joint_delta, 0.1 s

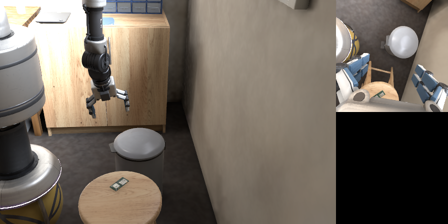R joints 56 68 115 -69 -19 -39, 308 -274 633, 29 11 -95, 76 -63 16, 120. Torso joints 22. Camera -426 -1126 1299, 68 52 -51, 63 -78 4

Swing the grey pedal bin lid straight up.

R462586492713394362500
